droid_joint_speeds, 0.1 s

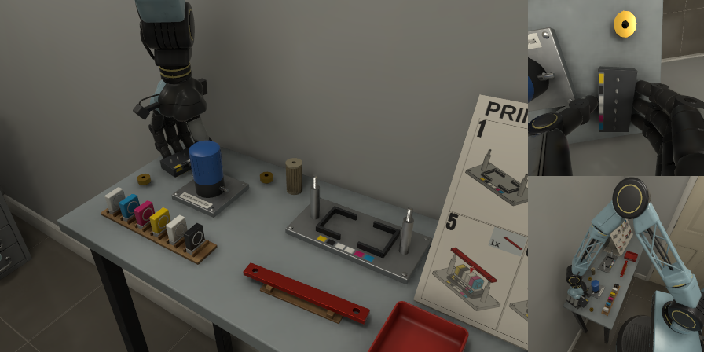R joints 28 43 29 117 143 -28 136, 639 -29 28, 2 5 -100, 33 94 6, 55, tips 0 -41 176, 30 37 178, 0 37 178, -30 37 178. Torso joints 525. Camera -22 -605 536, 71 42 -56, 47 -88 -6

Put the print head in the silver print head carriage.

[0.00, 0.00, 0.00, 0.00, 0.00, 0.00, 0.00, 0.76, 0.000, -0.015, 0.001, 0.000, -0.026, 0.000, 0.000, -0.027, 0.000, 0.000, -0.028, 0.000, 0.000]
